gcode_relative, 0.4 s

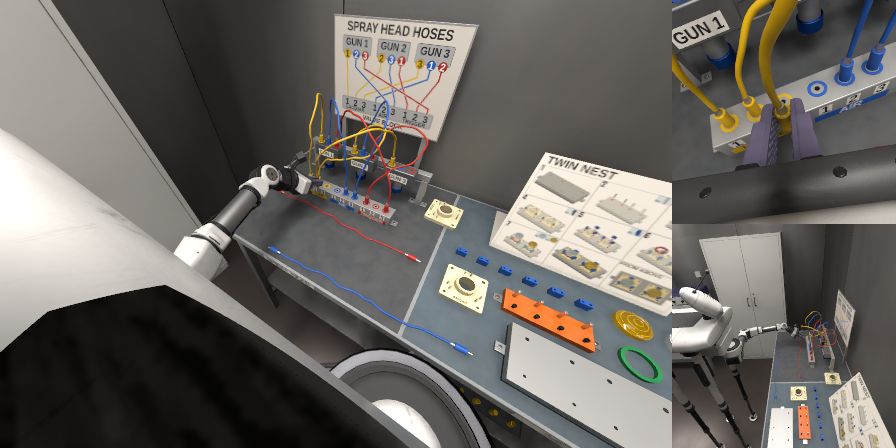R 747 444 100, 84 -17 -52, -20 -98 -1, 13. Base. Camera 236 42 595, 56 36 -75, 53 -85 0

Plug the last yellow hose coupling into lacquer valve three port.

G91 G1 X39.0 Y-7.9 Z-7.8 A-0.7 B-0.3 C1.5 S0.2
